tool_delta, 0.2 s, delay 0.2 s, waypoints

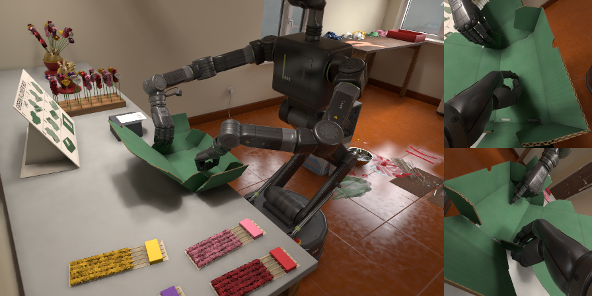R -195 613 1099, -15 99 -3, 58 6 -81, 13, tips 15 31 124, 21 63 126, 4 55 126, -12 53 122, -28 55 109. L -4 662 953, 9 99 -6, 80 -10 -59, 0, tips 33 -78 95, 29 -110 121, 6 -40 64, -9 -38 59, -21 -37 55. Base. Camera 1439, 3 50 87, 100 -6 0

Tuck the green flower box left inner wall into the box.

R500500500500500500489t502514496i500492497m500497498l500501500 L502503512494500500500t500499500i498508503m500500500r500500500l500500500 B500500500
